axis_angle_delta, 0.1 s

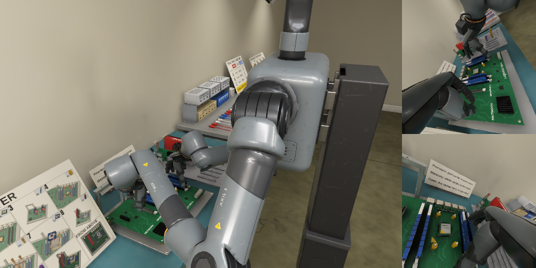R 424 -51 88, 3 1 -100, 81 -59 2, 96, tips 17 -12 122, 29 106 123, 6 104 125, -13 40 66. L 432 172 117, 0 0 -100, -46 89 0, 0, tips 17 -36 124, 24 -56 125, 6 -44 75, -13 -40 67. Base. Camera -33 741 702, 37 -83 -43, -91 -41 0

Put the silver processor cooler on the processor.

right position: 0.0 0.0 0.2; thumb: 0.0 0.1 0.1; index: 0.0 -0.5 0.0; middle: 0.0 -0.1 0.0; ring: 0.0 0.0 0.0
left position: 0.0 0.0 0.0; thumb: 0.0 0.0 0.0; index: 0.0 0.0 0.0; middle: 0.0 0.0 0.0; ring: 0.0 0.0 0.0
base: 0.0 0.0 0.0
